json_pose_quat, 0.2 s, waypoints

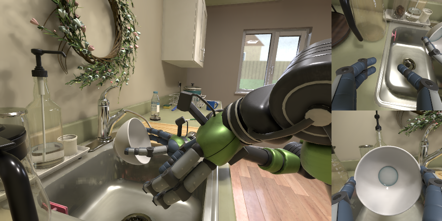R 778 194 285, 98 20 3, 20 -98 0, 126, tips 0 -75 144, 12 76 145, -12 76 145. L 631 373 308, 70 12 -70, 17 -99 0, 46, tips 0 32 146, 12 -31 147, -12 -31 147. Camera 538 607 468, 36 -91 -18, -93 -37 4
{"right": {"position": [0.778, 0.194, 0.285], "rotation": [0.072, -0.693, -0.071, -0.714], "gripper": 0.126, "thumb": [0.000, -0.075, 0.144], "index": [0.012, 0.076, 0.145], "middle": [-0.012, 0.076, 0.145]}, "left": {"position": [0.631, 0.373, 0.308], "rotation": [0.035, -0.920, -0.078, -0.383], "gripper": 0.046, "thumb": [0.000, 0.032, 0.146], "index": [0.012, -0.031, 0.147], "middle": [-0.012, -0.031, 0.147]}}

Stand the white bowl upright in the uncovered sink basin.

{"right": {"position": [0.777, 0.191, 0.237], "rotation": [0.056, -0.798, -0.073, -0.595], "gripper": 0.119, "thumb": [0.000, -0.033, 0.151], "index": [0.012, 0.039, 0.153], "middle": [-0.012, 0.042, 0.153]}, "left": {"thumb": [0.000, 0.033, 0.145], "index": [0.012, -0.031, 0.146], "middle": [-0.012, -0.030, 0.146]}}
